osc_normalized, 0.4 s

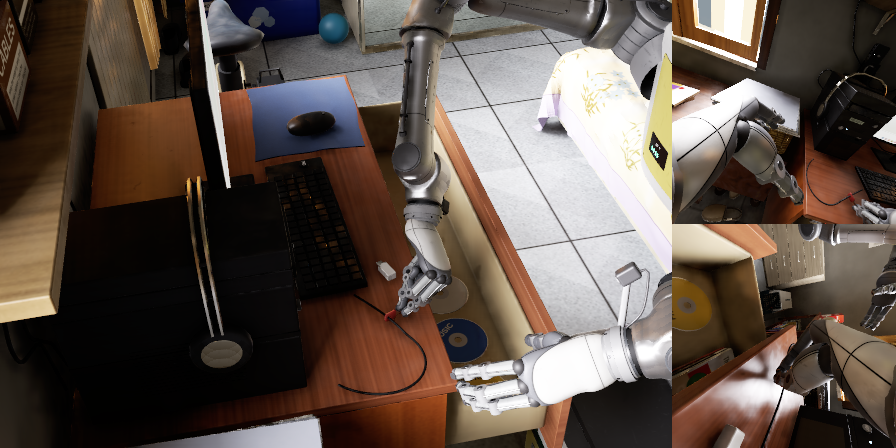R 616 76 819, 60 25 -76, -38 93 0, 0, tips 17 42 134, 18 55 135, 7 48 67, -11 46 60. L 565 374 1021, 37 -71 -60, -89 -45 -3, 104, tips 9 10 133, 25 -112 135, 6 -113 135, -11 -113 131. Camera 842 1029 1852, -9 -75 -65, -98 17 -6

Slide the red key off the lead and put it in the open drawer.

[0.104, -0.157, 0.016, 0.004, -0.008, 0.217, 0.99, 0.000, 0.000, 0.000, 0.000, 0.000, 0.000, 0.000, 0.000, 0.000, 0.000, 0.000, 0.000, 0.000, 0.000, 0.000, 0.000, 0.000, 0.000, -1.00, 0.000, 0.000, 0.000, 0.000, 0.000, 0.000, 0.000, 0.000, 0.000, 0.000, 0.000, 0.000]
